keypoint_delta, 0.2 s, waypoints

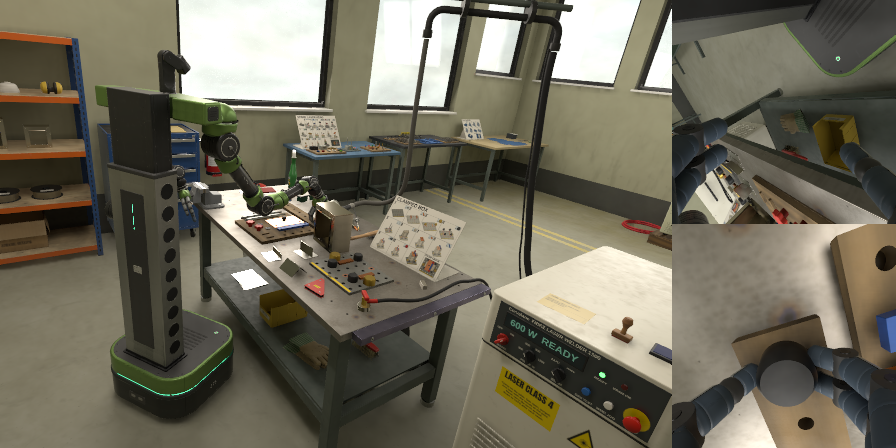R -18 830 2155, 0 100 0, -91 0 -41, 35, tips 0 -26 145, 12 26 146, -12 27 147. L -660 794 1971, 47 69 -55, -4 64 76, 89, tips 0 54 145, 12 -53 147, -12 -53 147. Base. Camera 1617, 4 36 93, 100 -10 0

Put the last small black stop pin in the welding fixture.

R501475499486500494513500507t500532485i500473490m500472490 L500500500499502503500496496t500500500i500500500m500500500 B500500500
